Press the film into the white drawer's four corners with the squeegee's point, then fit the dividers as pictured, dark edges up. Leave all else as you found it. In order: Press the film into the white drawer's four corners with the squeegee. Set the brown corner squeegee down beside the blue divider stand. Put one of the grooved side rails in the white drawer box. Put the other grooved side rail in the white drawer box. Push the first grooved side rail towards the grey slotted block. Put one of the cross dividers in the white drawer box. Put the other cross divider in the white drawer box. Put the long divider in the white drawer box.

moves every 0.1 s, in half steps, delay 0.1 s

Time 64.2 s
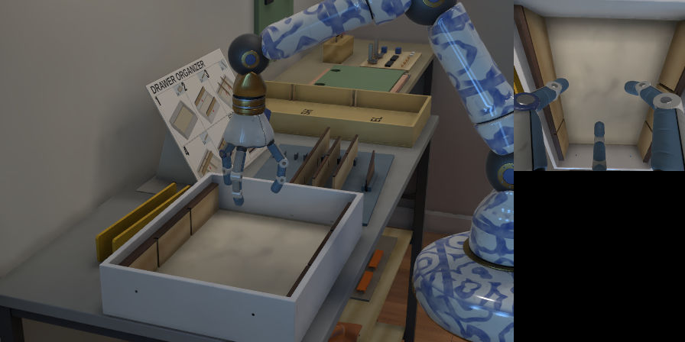C521 R501635595500600500552500415084t500444647i540523647m459524647e578545596

R564512611502592499500t500509500i489494500m511494500
R566512610502592499500t500509500i489494500m511494500
R567512607501592497500t500512500i489494500m511494500
R568514609501592497500t500512500i489494500m511493500
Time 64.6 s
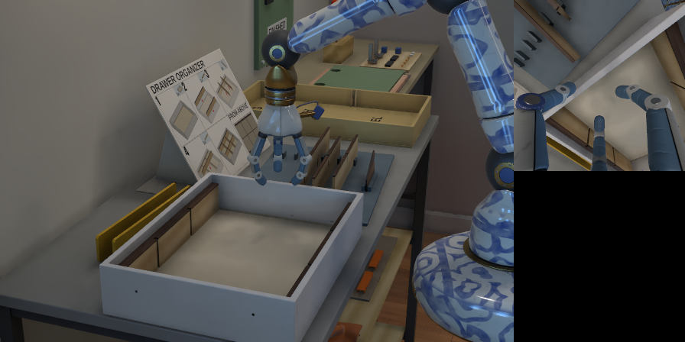C521 R515638619500600500485500401057t500456647i528516647m471517647e586542598

R566512610502592499500t500513500i495497500m507496500
R567512612502594499500t500513499i495497499m505497499
R567514612502592499500t500513500i497498500m504498500
R565514608502592499500t500508497i488493495m512493495
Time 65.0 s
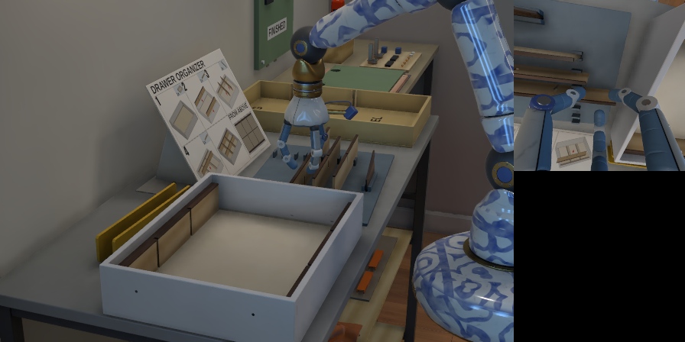C521 R529641643501600500425500434033t500472647i520512647m480512647e589543603

R568512609502594499500t500501500i499499500m502499500
R567512607502590499500t500502499i498499499m502499499
R559510596502580499500t500514495i487492493m513492493
R548506578502566499500t500500501i503501501m497502501
